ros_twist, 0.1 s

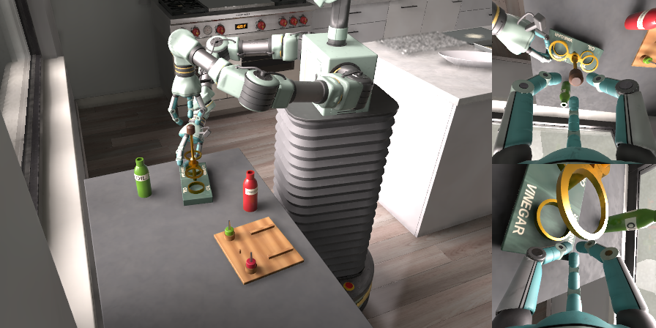R 592 45 42, 43 63 -64, 89 -22 39, 9, tips 0 -12 146, 11 6 147, -11 6 146. L 558 135 262, 0 1 -100, -76 66 1, 45, tips 0 30 147, 26 -15 146, -26 -15 146. Base. Camera 623 1353 880, -17 -82 -55, -98 20 0

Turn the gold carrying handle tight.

right_twist: {linear: {x: 0.001, y: -0.009, z: -0.009}, angular: {x: 0.00, y: 0.00, z: 0.00}}
right_gripper: {position: 0.010}
right_thumb: {thumb_x: 0.000, thumb_y: 0.000, thumb_z: 0.000}
right_index: {index_x: 0.000, index_y: 0.000, index_z: 0.000}
right_middle: {middle_x: 0.000, middle_y: 0.000, middle_z: 0.000}
left_twist: {linear: {x: -0.004, y: 0.014, z: -0.051}, angular: {x: 0.00, y: 0.00, z: 0.00}}
left_gripper: {position: 0.042}
left_thumb: {thumb_x: 0.000, thumb_y: -0.021, thumb_z: 0.000}
left_index: {index_x: -0.021, index_y: 0.010, index_z: 0.001}
left_middle: {middle_x: 0.031, middle_y: 0.020, middle_z: 0.001}
cmd_vel: {linear: {x: 0.000, y: 0.000}, angular: {z: 0.00}}
